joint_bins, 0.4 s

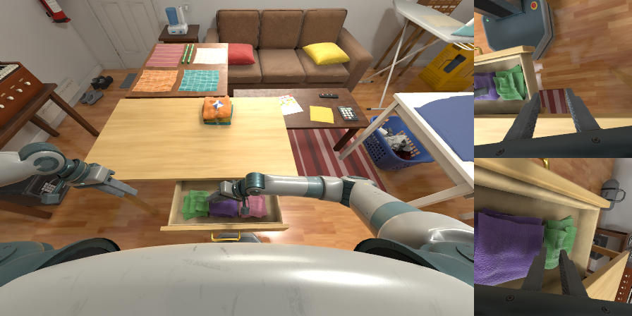R joints 37 26 -87 115 42 -45 85, 353 118 725, 0 71 -71, 0 71 71, 24. L joints 38 93 -67 129 86 -57 34, 338 429 853, 0 -26 -97, 0 97 -26, 50. Torso joints 733. Base. Head 0 57. Camera 123 2 1444, 54 0 -84, 0 -100 0

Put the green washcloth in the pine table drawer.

129 106 130 128 115 95 146 48 128 128 128 128 128 128 128 99 128 128 128 128 128 128
